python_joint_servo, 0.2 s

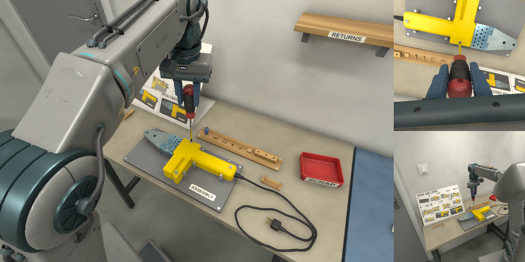R joints 16 10 37 77 -6 94 -9, 485 113 221, 0 0 -100, -49 87 0, 31. Torso joints 253. Camera 192 -193 567, 49 46 -74, 67 -74 -3
arm.servo_j([0.276, 0.178, 0.648, 1.351, -0.104, 1.647, -0.151])
arm.gripper.move(0.031)
torso.move(0.253)

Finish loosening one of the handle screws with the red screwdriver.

arm.servo_j([0.264, 0.183, 0.643, 1.356, -0.107, 1.648, 0.380])
arm.gripper.move(0.022)
